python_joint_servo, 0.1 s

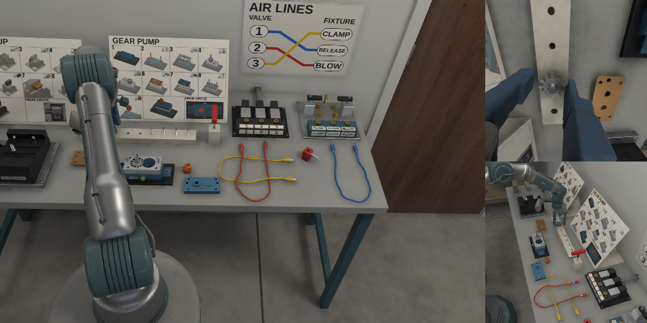R joints -33 55 73 3 56 -61, 582 364 896, -8 -1 -100, -100 -4 8, 50. Torso joints 214. Camera -329 -312 1928, 66 14 -73, 27 -96 6
arm.servo_j([-0.569, 0.954, 1.272, 0.046, 0.985, -1.064])
arm.gripper.move(0.050)
torso.move(0.214)

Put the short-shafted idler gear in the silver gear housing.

arm.servo_j([-0.569, 0.953, 1.272, 0.045, 0.987, -1.064])
arm.gripper.move(0.010)
